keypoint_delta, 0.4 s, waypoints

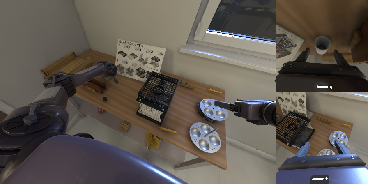R 368 349 230, -4 70 71, 100 0 6, 86. L -273 602 699, -44 67 59, -80 0 -60, 82. Base. Head 27 50. Camera 665, 0 77 63, 100 0 0

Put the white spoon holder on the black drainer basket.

R500500500 L485537520500499501500499501 B500500500
